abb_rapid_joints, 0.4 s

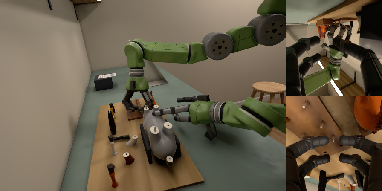R joints 24 16 50 33 155 117 -23, 594 -360 26, 16 20 -97, -78 62 0, 15, tips 19 -15 130, 18 15 131, -18 15 131, -18 -15 130. L joints -30 3 3 92 74 -50 -143, 494 -216 79, 37 -90 -22, 93 37 7, 21, tips 18 4 145, 18 -33 147, -18 -33 146, -18 106 125. Torso joints 689. Base. Camera 733 260 359, -24 -89 -38, -94 31 -12
T_ROB_R: MoveAbsJ [24.1,15.5,50.2,33.3,155.3,116.9,-23.0], vmax, fine, tool0;
T_ROB_R: g_MoveTo 14.6;
T_ROB_R: Set_thumb [18.8,-15.3,130.3];
T_ROB_R: Set_index [18.4,15.3,130.5];
T_ROB_R: Set_middle [-18.4,15.4,130.6];
T_ROB_R: Set_ring [-18.4,-15.1,130.1];
T_ROB_L: MoveAbsJ [-30.3,3.2,3.1,92.4,73.6,-49.7,-143.2], vmax, fine, tool0;
T_ROB_L: g_MoveTo 21.2;
T_ROB_L: Set_thumb [18.4,4.3,145.1];
T_ROB_L: Set_index [18.4,-32.9,146.8];
T_ROB_L: Set_middle [-18.4,-32.8,146.5];
T_ROB_L: Set_ring [-18.4,106.4,125.5];
Set_torso [688.8];
Set_base [0.0,0.0,0.0];

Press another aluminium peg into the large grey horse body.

T_ROB_R: MoveAbsJ [24.0,15.9,49.7,33.1,155.5,116.6,-22.7], vmax, fine, tool0;
T_ROB_R: g_MoveTo 4.9;
T_ROB_R: Set_thumb [18.8,-10.4,130.3];
T_ROB_R: Set_index [18.4,10.3,130.5];
T_ROB_R: Set_middle [-18.4,10.4,130.6];
T_ROB_R: Set_ring [-18.4,-11.1,130.2];
T_ROB_L: MoveAbsJ [-29.8,3.5,2.5,90.9,75.6,-50.2,-141.3], vmax, fine, tool0;
T_ROB_L: g_MoveTo 21.7;
T_ROB_L: Set_thumb [18.4,4.8,145.3];
T_ROB_L: Set_index [18.4,-33.0,146.7];
T_ROB_L: Set_middle [-18.4,-33.1,146.7];
T_ROB_L: Set_ring [-18.4,106.5,125.3];
Set_base [-0.2,-0.2,0.0];
